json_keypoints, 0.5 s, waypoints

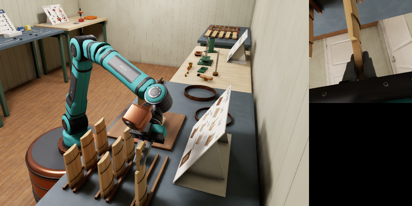R 814 -514 982, 9 -80 -59, 99 11 0, 12. Base. Camera 1103 -1052 1489, -37 81 -45, 91 42 2
{"arm": {"points": [803.2, -417.7, 1052.3, 798.0, -515.9, 981.6, 830.1, -512.2, 981.5]}, "base": [0.0, 0.0, 0.000]}

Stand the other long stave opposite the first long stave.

{"arm": {"points": [790.9, -368.9, 1101.4, 804.7, -465.5, 1030.9, 824.1, -460.7, 1031.0]}, "base": [0.0, -0.1, 0.000]}
